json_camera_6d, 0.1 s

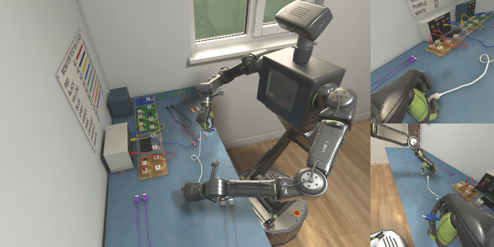R 141 37 1186, 43 83 35, -61 55 -56, 1, tips 15 34 107, 19 56 110, 7 45 63, -10 43 56, -22 41 51. L 44 307 994, 15 50 85, 97 7 -21, 13, tips 17 -27 107, 18 -67 108, 6 -43 74, -10 -40 66, -21 -39 60. Base. Camera 898, -9 -76 -65
{"right": {"position": [0.141, 0.037, 1.186], "rotation": [0.664, -0.026, -0.747, -0.614, 0.551, -0.565], "gripper": 0.001, "thumb": [0.015, 0.034, 0.107], "index": [0.019, 0.056, 0.110], "middle": [0.007, 0.045, 0.063], "ring": [-0.010, 0.043, 0.056], "little": [-0.022, 0.041, 0.051]}, "left": {"position": [0.044, 0.307, 0.994], "rotation": [0.168, -0.864, 0.475, 0.974, 0.072, -0.213], "gripper": 0.013, "thumb": [0.017, -0.027, 0.107], "index": [0.018, -0.067, 0.108], "middle": [0.006, -0.043, 0.074], "ring": [-0.010, -0.040, 0.066], "little": [-0.021, -0.039, 0.060]}, "base": [0.000, 0.000, 0.000]}

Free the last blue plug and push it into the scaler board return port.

{"right": {"position": [0.141, 0.037, 1.185], "rotation": [0.664, -0.025, -0.747, -0.614, 0.552, -0.564], "gripper": 0.000, "thumb": [0.016, 0.047, 0.101], "index": [0.021, 0.042, 0.100], "middle": [0.007, 0.045, 0.063], "ring": [-0.010, 0.043, 0.056], "little": [-0.021, 0.041, 0.051]}, "left": {"position": [0.045, 0.312, 1.000], "rotation": [0.168, -0.865, 0.472, 0.974, 0.073, -0.213], "gripper": 0.013, "thumb": [0.017, -0.027, 0.106], "index": [0.018, -0.067, 0.108], "middle": [0.006, -0.043, 0.074], "ring": [-0.010, -0.040, 0.067], "little": [-0.021, -0.039, 0.059]}, "base": [0.000, 0.000, 0.000]}
